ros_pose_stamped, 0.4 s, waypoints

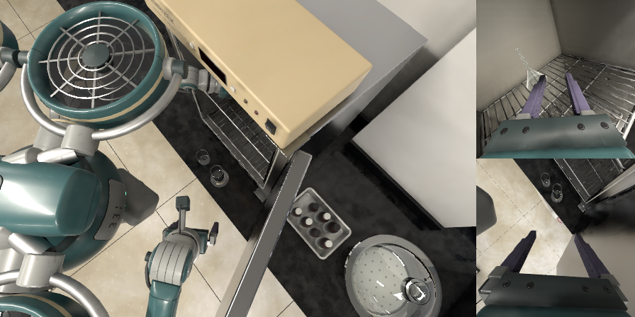R 298 -11 471, -3 29 -96, 100 1 -3, 80. L 437 420 436, 95 12 -28, 7 -98 -18, 40. Camera 417 -25 1112, -5 29 -95, 99 10 -2
right_pose: {position: {x: 0.2984, y: -0.0111, z: 0.4709}, orientation: {x: -0.697, y: -0.703, z: -0.091, w: 0.114}}
right_gripper: {position: 0.0800}
left_pose: {position: {x: 0.4366, y: 0.4199, z: 0.4358}, orientation: {x: -0.800, y: 0.025, z: -0.592, w: 0.092}}
left_gripper: {position: 0.0400}

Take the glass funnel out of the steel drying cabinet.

left_pose: {position: {x: 0.4618, y: 0.4912, z: 0.4557}, orientation: {x: -0.690, y: -0.115, z: -0.704, w: 0.120}}
